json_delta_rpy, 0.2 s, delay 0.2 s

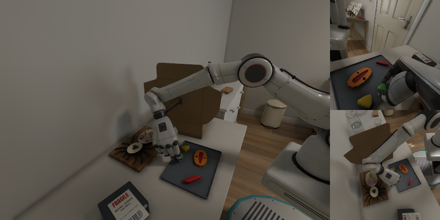R 478 362 32, -19 -26 -95, -80 60 0, 11, tips 22 42 177, 22 85 178, 10 63 90, -14 59 80, -31 59 73. Camera 86 725 549, 71 -53 -46, -61 -79 -3

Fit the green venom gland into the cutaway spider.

{"arm": {"position": {"x": 2.8, "y": 7.5, "z": 23.5}, "rotation": {"roll": 0.2, "pitch": -0.5, "yaw": -4.0}, "grip": 0.00}}
